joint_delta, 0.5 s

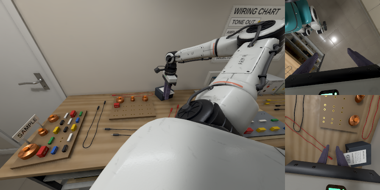R joints 42 126 -65 100 -66 70 -55, 196 -636 970, 0 0 -100, 51 -86 0, 29. L joints 144 77 -102 125 125 -115 55, 271 329 1143, 0 0 -100, 0 100 0, 128. Torso joints 369. Base. Head -64 35. Camera 108 -80 1356, 36 -74 -57, -90 -44 0

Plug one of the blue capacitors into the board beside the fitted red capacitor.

R499500501500499501501500 L500501500501499500500500 B498500344 E500500
